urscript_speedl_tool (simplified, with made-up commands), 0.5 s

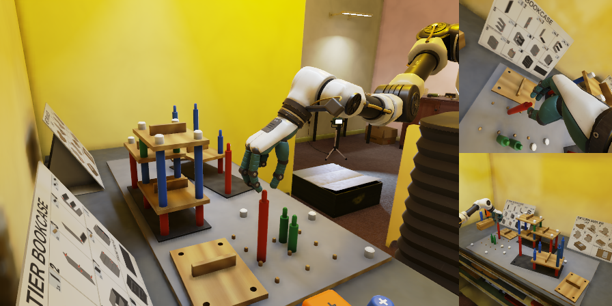R 79 251 598, 0 100 0, -95 0 -32, 23, tips 16 30 124, 23 66 125, 6 68 125, -10 40 66, -21 39 59. Base. Camera 450, 0 30 96, 100 -1 0

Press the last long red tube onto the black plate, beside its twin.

speedl(in_tool([-0.001, 0.000, 0.043, -0.01, -0.01, 0.00]), a=5)
rq_move(219)
set_thumb([-0.002, 0.004, 0.000])
set_index([0.000, -0.013, 0.000])
set_middle([0.000, -0.013, 0.002])
set_ring([0.000, 0.000, 0.001])
set_little([0.000, 0.000, 0.002])
set_base([0.000, 0.000, 0.000])
